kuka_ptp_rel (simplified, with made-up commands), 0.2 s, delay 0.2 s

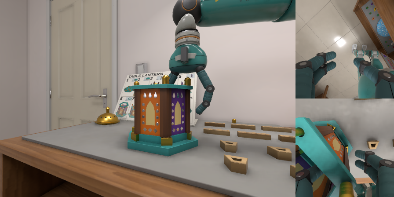R joints 123 88 -83 118 -70 89 16, 432 -260 102, -1 1 -100, -77 -64 0, 42, tips 0 -30 145, 12 29 146, -12 29 147. L joints 155 106 -92 122 -54 110 -37, 327 323 235, 0 0 -100, 0 -100 0, 35, tips 0 27 145, 12 -25 146, -12 -25 146. Torso joints 403. Base. Head -25 0. Camera 180 -38 123, 91 -42 0, -42 -91 0

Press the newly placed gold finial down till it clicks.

R: PTP_REL {A1 -1.37, A2 -0.30, A3 -0.43, A4 0.22, A5 -1.19, A6 -1.35, A7 0.08}
R: GRIP(41.7)
L: PTP_REL {A1 -0.11, A2 -0.24, A3 -0.07, A4 -0.17, A5 -0.07, A6 -0.11, A7 -0.02}
L: GRIP(35.7)
